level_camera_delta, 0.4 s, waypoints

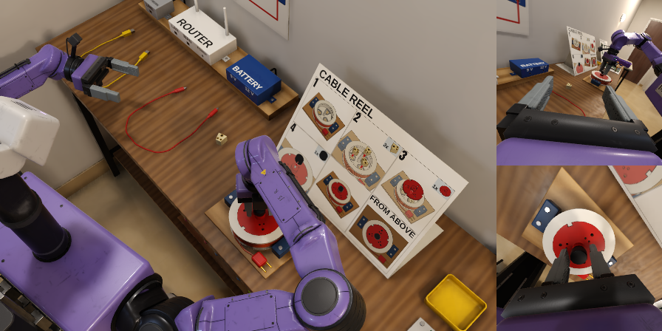R -17 1009 549, 0 100 0, 100 0 5, 39. L -355 917 870, 94 7 -32, -31 -11 -94, 94. Camera 1089, -4 83 55, 100 4 0

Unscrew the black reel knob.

R500500500500622500500 L501500500
